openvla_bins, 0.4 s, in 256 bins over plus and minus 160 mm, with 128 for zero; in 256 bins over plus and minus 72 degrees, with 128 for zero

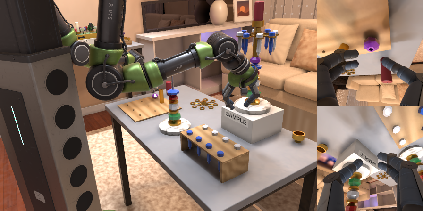R 275 -7 895, 10 73 67, -99 2 13, 31, tips 0 -24 146, 12 24 147, -12 24 147. L -18 -85 1475, 48 80 36, -10 -36 93, 43, tips 0 31 130, 12 -29 131, -12 -29 131. Base. Camera 538, -7 -92 -39

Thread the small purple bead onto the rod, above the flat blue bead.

128 128 128 128 128 128 64 128 128 128 128 128 128 128 128 128 130 147 136 128 128 128 88 128 128 128 128 128 128 128 128 128 128 128 128
